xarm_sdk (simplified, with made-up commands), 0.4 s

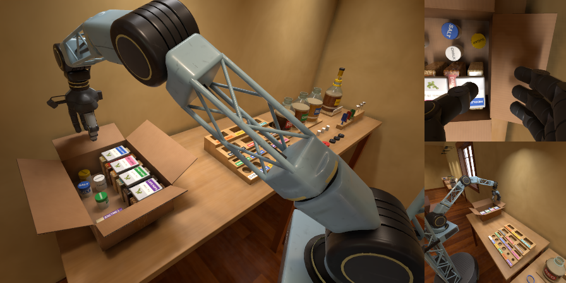R 940 -162 216, 11 -3 -99, 90 -43 12, 50, tips 0 -37 176, 30 36 178, 0 36 178, -30 36 178. Base. Camera 231 338 667, 32 -78 -54, -91 -40 5
arm.set_servo_cartesian([940.1, -161.9, 215.7, 173.4, -1.2, 64.8])
arm.set_gripper_position(279)
arm.move_thumb(0.0, -37.5, 175.9)
arm.move_index(30.3, 35.8, 178.4)
arm.move_middle(0.0, 35.8, 178.3)
arm.move_ring(-30.3, 35.8, 178.3)
base.move(0.0, 0.0, 0.0)

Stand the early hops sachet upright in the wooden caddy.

arm.set_servo_cartesian([852.8, -110.6, 253.2, 177.3, -7.3, 64.8])
arm.set_gripper_position(280)
arm.move_thumb(0.0, -37.9, 176.0)
arm.move_index(30.3, 36.0, 178.1)
arm.move_middle(0.0, 34.9, 178.8)
arm.move_ring(-30.3, 36.1, 178.3)
